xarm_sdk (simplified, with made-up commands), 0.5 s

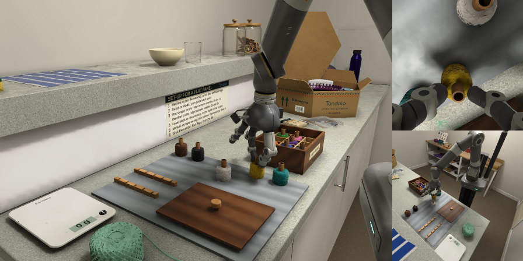R 406 -295 75, 5 -6 -100, 64 -77 8, 23, tips 0 -24 176, 30 120 161, 0 22 178, -30 125 157. Base. Camera 285 567 442, 33 -89 -31, -94 -35 -1
arm.set_servo_cartesian([405.7, -294.5, 74.8, 175.5, 0.1, 39.7])
arm.set_gripper_position(130)
arm.move_thumb(0.0, -24.5, 176.0)
arm.move_index(30.3, 120.2, 161.1)
arm.move_middle(0.0, 22.2, 178.4)
arm.move_ring(-30.3, 124.6, 157.1)
base.move(0.0, 0.0, 0.0)

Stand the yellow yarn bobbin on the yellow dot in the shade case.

arm.set_servo_cartesian([406.4, -294.4, 74.9, 175.4, 0.0, 39.7])
arm.set_gripper_position(65)
arm.move_thumb(0.0, -19.5, 176.0)
arm.move_index(30.3, 125.2, 157.1)
arm.move_middle(0.0, 16.2, 178.4)
arm.move_ring(-30.3, 125.2, 156.1)
